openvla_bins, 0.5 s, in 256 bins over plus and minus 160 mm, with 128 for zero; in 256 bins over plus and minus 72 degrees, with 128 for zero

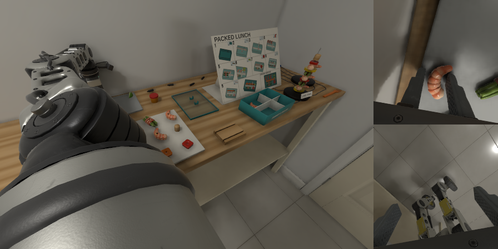R 392 228 -28, 0 73 68, 1 68 -73, 110. L -404 -121 710, 0 73 68, 54 58 -62, 32. Base. Head 59 43. Camera 417, 0 -74 -68

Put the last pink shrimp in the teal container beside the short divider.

128 128 128 128 128 128 255 128 128 128 128 128 128 66 128 128 128 128 128
